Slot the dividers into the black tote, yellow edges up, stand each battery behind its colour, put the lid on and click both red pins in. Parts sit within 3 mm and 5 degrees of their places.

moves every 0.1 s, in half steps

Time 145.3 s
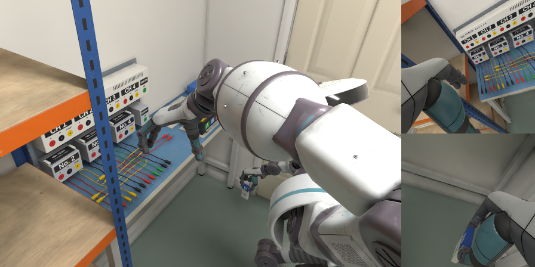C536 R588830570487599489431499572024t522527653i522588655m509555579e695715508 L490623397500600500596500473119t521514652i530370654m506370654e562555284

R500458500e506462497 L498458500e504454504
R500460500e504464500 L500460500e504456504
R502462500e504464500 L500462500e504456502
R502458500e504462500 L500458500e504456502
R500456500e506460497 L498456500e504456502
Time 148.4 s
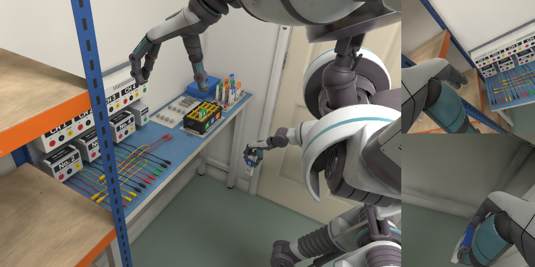C536 R587779570486598490431498572025t522527653i522588655m509556578e699671507 L490572397499600500596501473119t521514652i530370654m506370654e566503286

R496452502e502464500 L502452500502500502500e510450501
R498458500e502464498 L502456500e510448503
R496456500e502464498 L502454500e510446503
R496452502500500502500e504464498 L502450500e513444505
R498454502e504464498 L502454500e513444507
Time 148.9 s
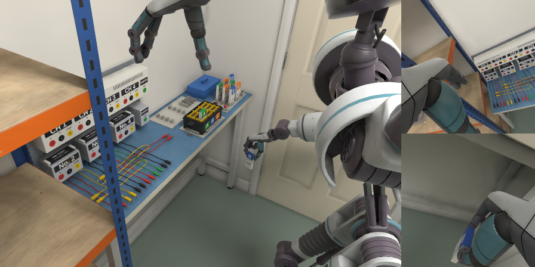C536 R586767571485598490431497572025t522527653i522588655m509556578e699662506 L491559397499600501596501473119t521514652i530370654m506370654e569490286

R500456500e504466498 L502456500e513444507
R500460500e504468498 L502460500e511444507
R504460500e508470495 L498460500e511444509
R508464497500500498500e508472495 L496468500e507446511
R514478495498500496500e507478493 L494482501500500498500e502450516
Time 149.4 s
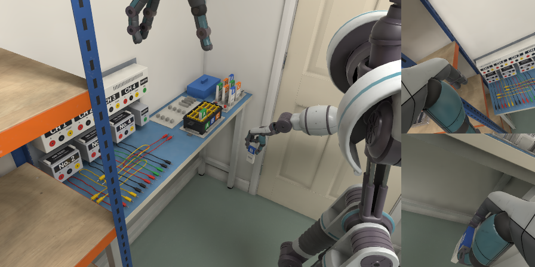C536 R586757570486598490431498572025t522527653i522588655m509556578e701654505 L491549397499600501596501473119t521514652i530370654m506370654e572475288

R516494494498500496500e506488495 L492500503e491472515
R514504497e506494497 L490508503500500498500e487494509
R510506497500500496500e504498500 Le488508501
R492494503e498500504
L506490497500500502500
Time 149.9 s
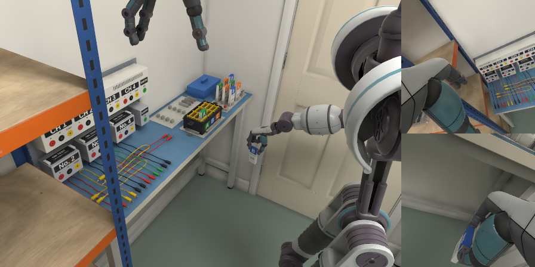C536 R588758570488599489431500572025t522527653i522588655m509556578e702652505 L489551397501600500596499473119t521514652i530370654m506370654e570472290

R498496500
R492470499500508502500
R482434496498518504500 L500496502
R475406492498526504500
R473394493500530502500
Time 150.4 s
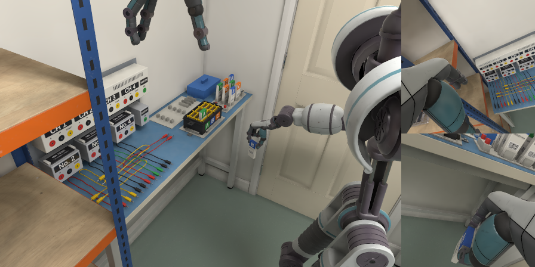C536 R585744569484598490442499581025t522527653i522588655m509556578e703656496 L489551397501600500596499473119t521514652i530370654m506370654e570472291

R471392493500532502500
R471392493498532502500
R471394491498530502500
R471392493498530502500
R471392493498532502500e458534484
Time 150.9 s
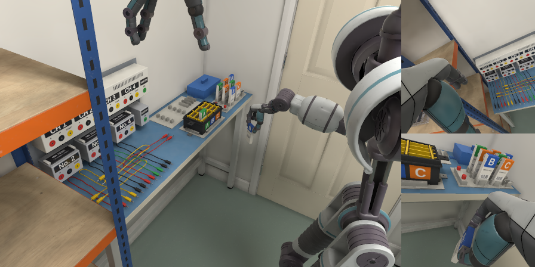C536 R578716567480598493467500594025t522527653i522588655m509556578e696667482 L489550397501600500596499473119t521514652i530370654m506370654e570472290

R471392491498532502500
R469394491498530502500
R467394491498530502500
R461396492498530500500
R455400492498530500500e408528543
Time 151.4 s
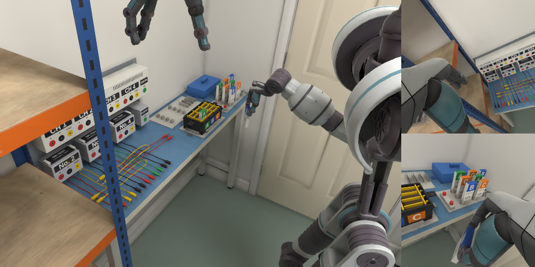C536 R570688565476597498495500600025t522527653i522588655m509556578e680676483 L489550397501600500596499473119t521514652i530370654m506370654e570472290

R443404493498530498500e395526556
R435410496498530498500e380520564
R423418497498528498500e368514567
R415426498500526498500e362504568
R410438501500524496500e362496566
